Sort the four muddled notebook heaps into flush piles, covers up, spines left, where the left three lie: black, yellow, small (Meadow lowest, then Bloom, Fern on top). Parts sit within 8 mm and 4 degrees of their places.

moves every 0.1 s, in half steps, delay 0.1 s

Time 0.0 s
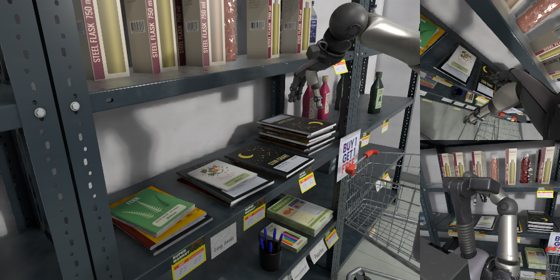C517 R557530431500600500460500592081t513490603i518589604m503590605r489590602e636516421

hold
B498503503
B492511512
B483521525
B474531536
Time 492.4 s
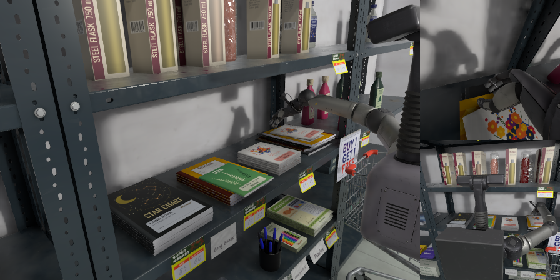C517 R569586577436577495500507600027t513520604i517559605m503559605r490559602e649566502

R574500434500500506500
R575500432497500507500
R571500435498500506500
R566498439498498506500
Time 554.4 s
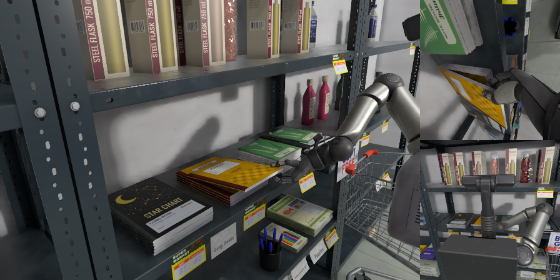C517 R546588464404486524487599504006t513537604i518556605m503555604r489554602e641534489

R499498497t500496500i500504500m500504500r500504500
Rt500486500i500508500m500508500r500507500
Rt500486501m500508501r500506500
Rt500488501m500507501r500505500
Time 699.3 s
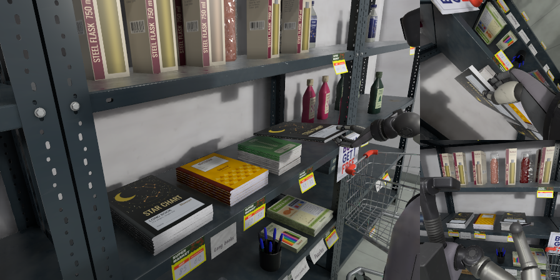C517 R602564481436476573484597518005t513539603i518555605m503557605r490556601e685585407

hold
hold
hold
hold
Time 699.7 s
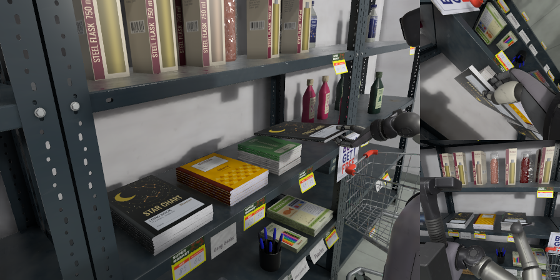C517 R602565482436476573484597518005t513539603i519555605m503557605r490556601e686585407

R465498491
R430498482
R389498471502498501500
R368498465
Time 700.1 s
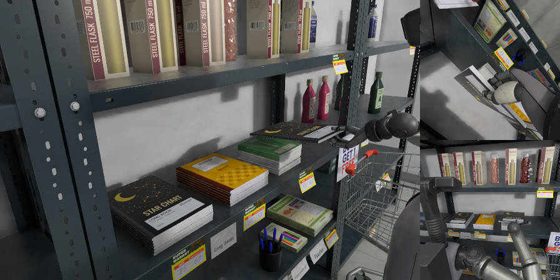C517 R596565481436476573484597518005t513539603i519555605m503557605r490556601e685584411

R351498459501498503500
R343498452501498503500
R342498443501496503500
R345498435
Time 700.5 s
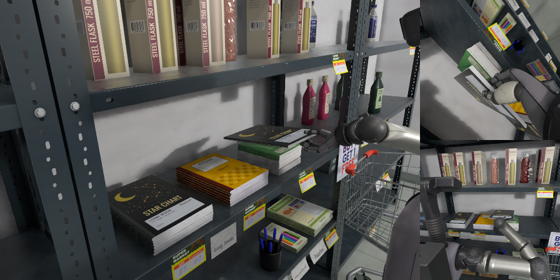C517 R571565474435476573484597518005t513539603i519555605m503557605r490556601e672576431

R349496424e338454597
R353496413501498503500e321460578
R352496400501496503500e306462556
R352498393e301460530
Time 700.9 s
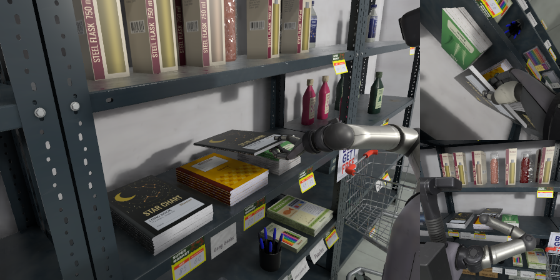C517 R545565462435476572484597518005t513539603i519555605m503557605r490556601e645568450

R359498387501496503500e304464505
R366498384e311466480
R379498378501496503500e326472463
R390502371e339474446
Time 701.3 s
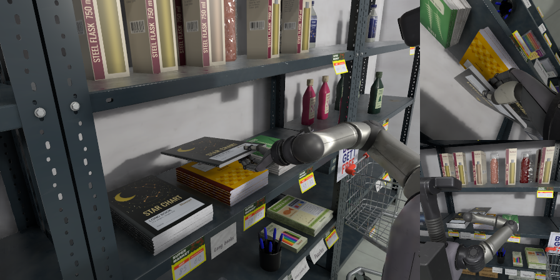C517 R523565447434476571484597517005t513539603i519555605m503557605r490556601e611562453

R400506362502496501500e347480430
R408510357504496501500e356486416
R418514360
R431518372501496503500
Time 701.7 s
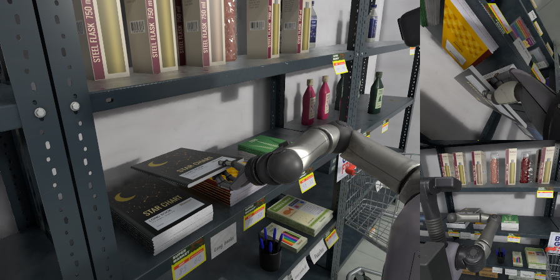C517 R502566421433476570484597517005t513539603i519555605m503557605r490556601e584558442

R449520397501496503500
R463526427
R481542461497498497500
R491558484492498493500
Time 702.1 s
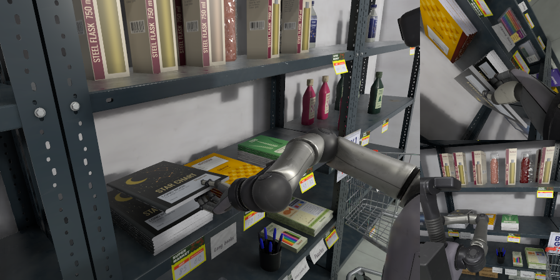C517 R493571405432476569483597517005t513539603i519555605m503557605r490556601e568558429

R497568497487500489500
R500564500487500489500
R500542500490500492500
R501522498496500494500t503522487i499486495m500493498
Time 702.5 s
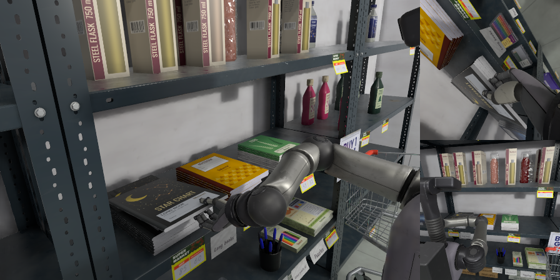C517 R492582404430486570490599510004t513539603i519555605m503556605r490556601e566563428

Rt501507497i500495499m500498500r500499500
Rt500499500i500501500m500501500r500501500
Rt500497500i500502500m500502500r500502500
Rt500497500i500503500m500504500r500504500
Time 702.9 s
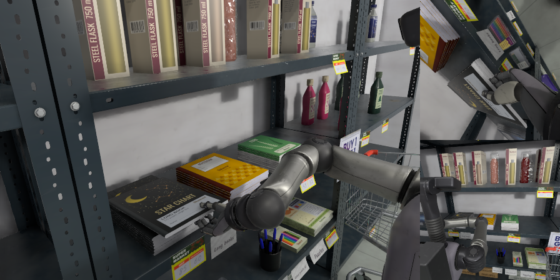C517 R492584404430488570492599509007t514538603i519557605m503557605r490557602e566565428

Rt500496500i500504500m500504500r500505500
Rt499486501i500507500m500507500r500506500
Rt499485501i499506500m500506499r500505500
Ri499505500m500505499
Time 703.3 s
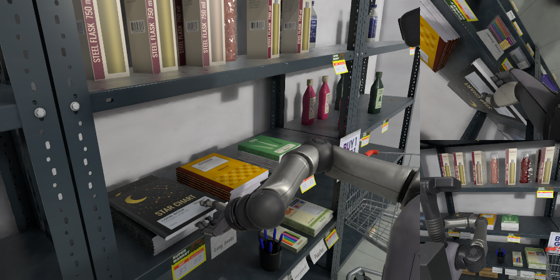C517 R492584404430488570492599509022t513530604i519564605m503564605r490563602e566565428

Rt500493501i498503500r500502501
Rm500500501
Ri499500500m500498500
Rt500499500i500499500m500497500
Ri501498500m500497500
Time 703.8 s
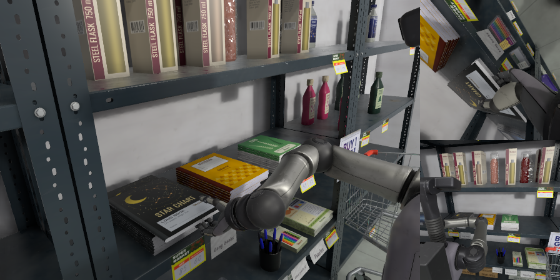C517 R492584404430488570492599509035t513520605i517568605m503567605r489567603e566565428

Ri501497500m500497500
Rm500497500r500499500
hold
Rm500497500r500498500
Rr500497500
Rr500495500
Rm501498500
Rr500496499
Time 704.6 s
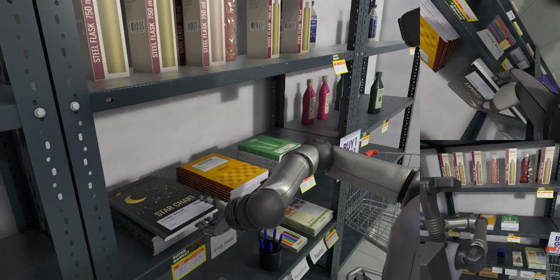C517 R492584404430488570492599509033t513520604i518565605m503565605r489563603e566565428

Ri500497500
Ri500495500r500497499
Ri500494500m499500500r500497499
Rm499501500
Ri500496500m499500500r500497500
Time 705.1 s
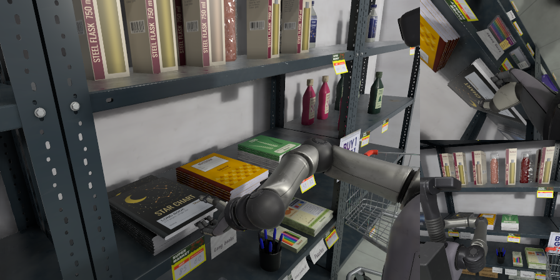C517 R492584404430488570492599509031t513520604i518562605m504564605r489561602e566565428

Rm500498500
Ri500497500m500496500
Ri500497500m500496500
R500500500498500499500r501500500
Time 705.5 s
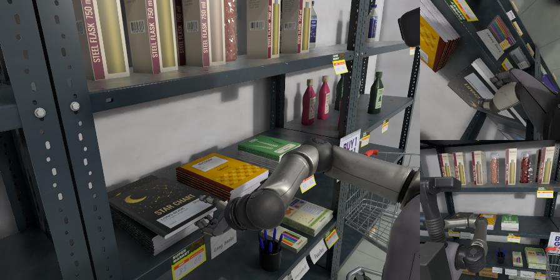C517 R492584404430488570492599509029t513520604i518560606m503561605r489559602e566565428

R500502500491500490500i500497499
R499506502482500480500r500501500
R496510505468500467500
R493514508457500456500e500500500
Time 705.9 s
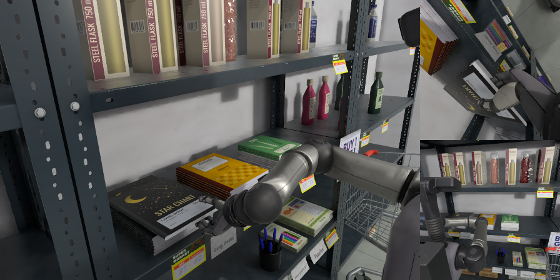C517 R492585404430497571498600502027t513520604i518559605m503560605r490560602e566565428

R490516509449500449500e501492498
R488516508447500448500i499498500
R491514507455500455500
R494512504466498466500r500499500e490500488
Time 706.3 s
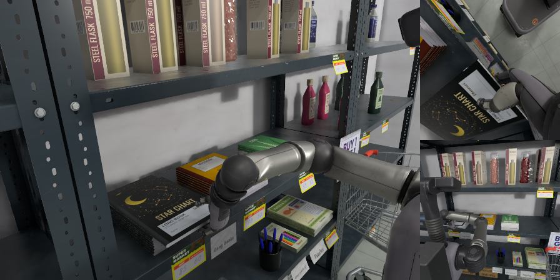C517 R490589406435538566527592473027t513520604i517559605m503560605r490560602e565565428

R503506497480498480500e498490495
R511502489i501500500
R521500478i501502500
R528500472e509484505
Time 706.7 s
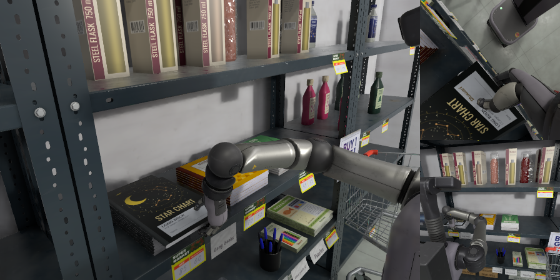C517 R491591405440553559538584462026t513520604i517557605m503560605r490559602e564564427

R530498471e509476504
R526498476e509474504
R517498483
hold
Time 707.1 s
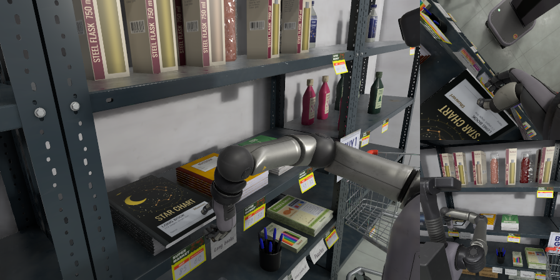C517 R495591401440553560538585463027t513520604i518559605m503560605r490559602e566561427

R503500497
hold
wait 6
R500490478493486491500
R494482459484472481500
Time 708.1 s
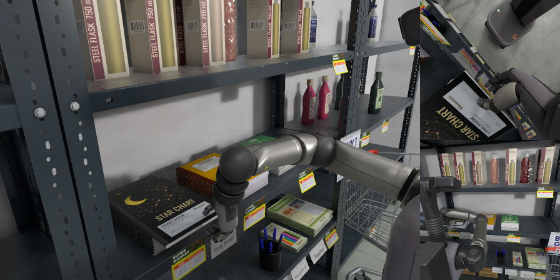C517 R496591400440553560538585462027t513520604i518559605m503560605r490559602e566560428

R472474460478462473500
R453474478479462471500e474480450
R445480503486472480500e477478453
R453488523
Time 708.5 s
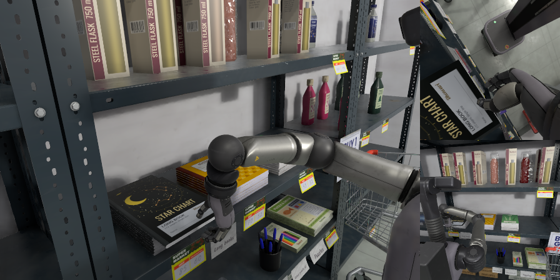C517 R492588394439567542556574462027t513520604i518559605m503560605r490559602e563559422

R460494534
R461498541
R462500539
R465500536
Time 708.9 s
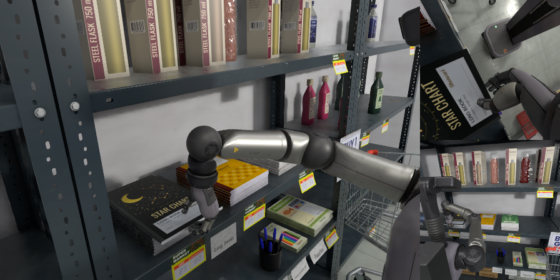C517 R485587399439571536561570464028t513520604i518560605m503560605r490559602e560557417

R473498526
R480498518
R489498511i499499500
R497498503
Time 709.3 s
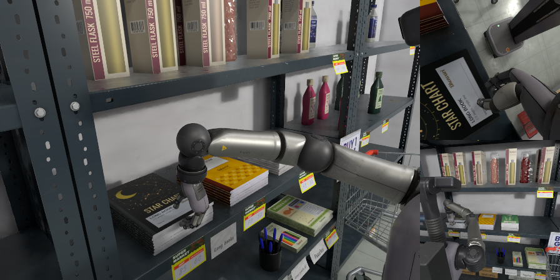C517 R479587404439571536561571464028t513520604i518560605m503560605r490559602e558557413

R506492496500500500500
R513484488501502503500i500498500
R520464475512512519500
R526446465525526537500i501500500
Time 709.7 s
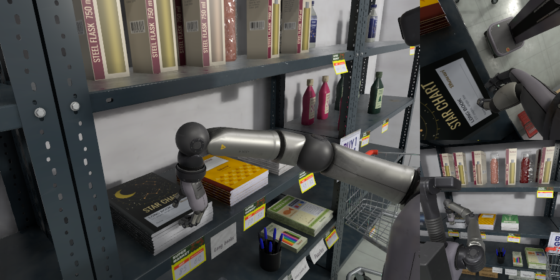C517 R479586404439571536561571464027t513520604i517559605m503560605r490559602e558557413

R526434459539536551500
R523434462542540554500
R515452471532528540500
hold
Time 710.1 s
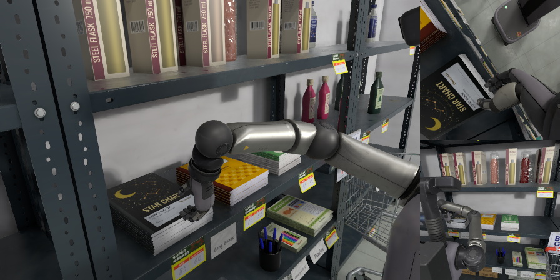C517 R483576399433545559535589471027t513520604i518559605m503560605r490559602e563549416

hold
R500498500499502502500
hold
R501500498500500500500
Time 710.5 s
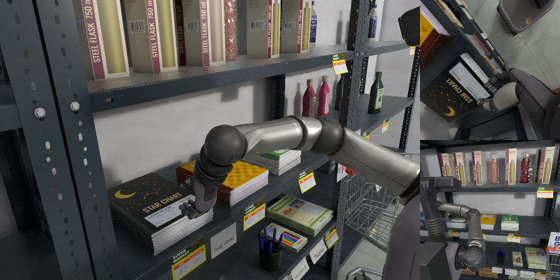C517 R484572398433534566524594476027t513520604i518559605m503560605r490559602e563547415

R503498499t500496500i500504500m500504500r500504500
R509492493t500487500i500513500m500512500r500512500
R517482483t500480500i500520500m500520500r500517501
R527474474t500476499i500522500m500524500r500522501
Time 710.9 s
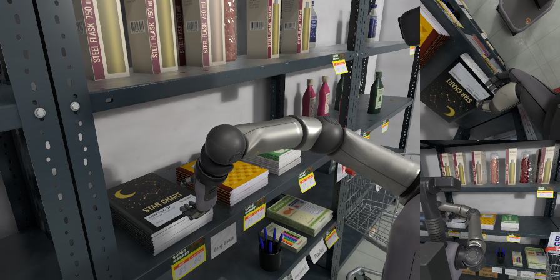C517 R484572397434534566524594476035t512516605i518563605m503564606r490563602e564546415

R534466466t500480498i500516499m500519499r500518500
R537462463
R538460461i500505499r500507499e517462483
R537462463e520458482
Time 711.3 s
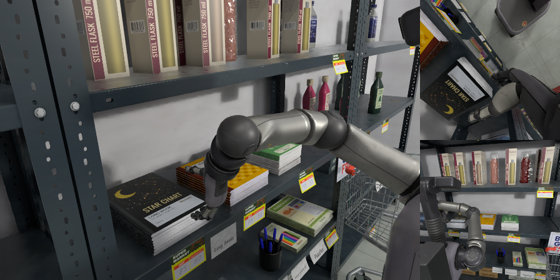C517 R489567392433534566524594476081t512491603i518585605m503588605r489586603e565543414

R534466466e520458482
R527472474e516466485
R520480482e513474488
Re510484491
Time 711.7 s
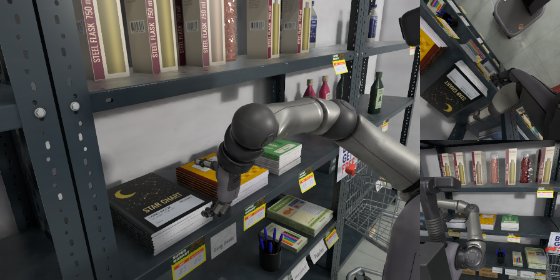C517 R496560386433534566524594476081t512489603i518589604m503589605r489590602e568536411

hold
R501498498
hold
hold
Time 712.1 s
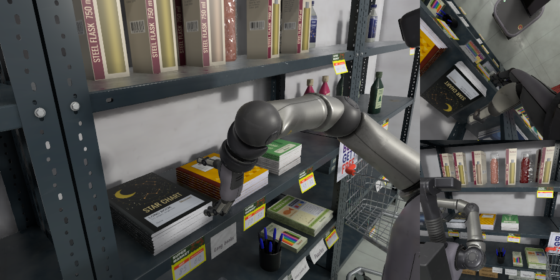C517 R497560385434534566524594476081t512489603i518589604m503589605r489590602e569534410

hold
hold
hold
hold
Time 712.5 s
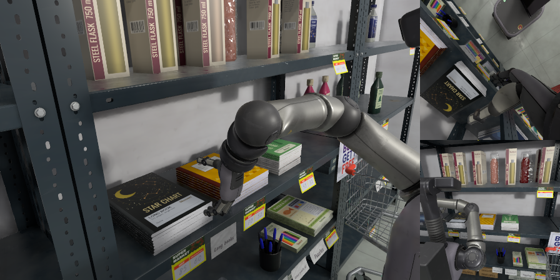C517 R497560385433534566524594476081t512489603i518589604m503589605r489590602e569534410

hold
hold
hold
hold
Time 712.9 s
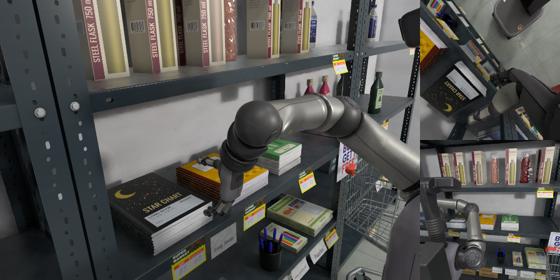C517 R497560385433534566524594476081t512489603i518589604m503589605r489590602e569534410

done
